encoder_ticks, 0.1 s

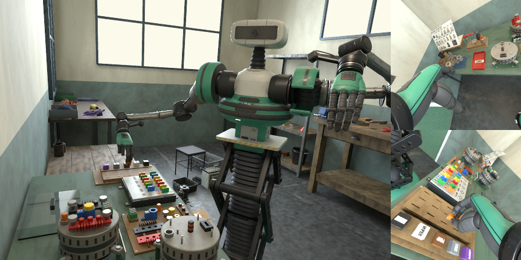R joints -37 40 50 83 95 -90 -98, 189 -557 85, 5 6 -100, 58 81 8, 2, tips 15 39 123, 23 57 125, 6 56 125, -10 41 60, -21 40 54. L joints 71 96 -41 130 88 -79 37, 379 330 440, 0 0 -100, -100 0 0, 96, tips 15 12 123, 21 -106 124, 4 -106 125, -13 -107 122, -28 -104 102. Torso joints 348. Base. Camera 1162 345 554, -86 -46 -22, -49 87 6
1626,2505,2621,2993,3130,1027,933,2,15,39,123,23,57,125,6,56,125,-10,41,60,-21,40,54,2855,3142,1577,3529,3048,1144,2465,96,15,12,123,21,-106,124,4,-106,125,-13,-107,122,-28,-104,102,348,0,0,2048

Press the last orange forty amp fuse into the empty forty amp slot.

1613,2484,2626,3093,3125,1035,1010,0,23,85,91,18,31,111,4,32,109,-10,41,58,-21,41,53,2855,3142,1576,3528,3048,1145,2465,96,15,12,123,21,-106,124,4,-106,125,-13,-107,122,-28,-104,102,348,0,0,2048
